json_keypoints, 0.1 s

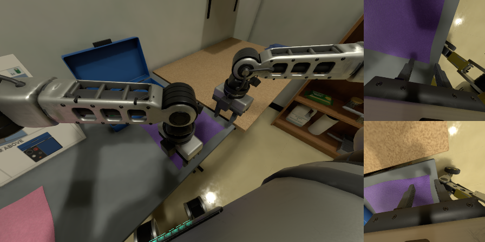R 345 -297 835, 2 1 -100, -94 -34 -2, 49. L 272 -88 834, 2 1 -100, -94 -33 -2, 50. Base. Head -23 50. Camera 111 -30 1198, 59 -25 -76, -39 -92 0
{"right": {"points": [343.5, -298.2, 954.5, 378.2, -285.5, 835.2, 312.8, -308.8, 833.9]}, "left": {"points": [269.8, -89.4, 954.3, 239.2, -100.1, 833.5, 305.3, -76.8, 835.1]}, "base": [0.0, 0.0, 0.000], "head": [-0.397, 0.870]}

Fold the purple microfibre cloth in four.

{"right": {"points": [343.2, -298.3, 954.5, 378.2, -285.6, 835.2, 312.7, -308.7, 833.8]}, "head": [-0.402, 0.872]}
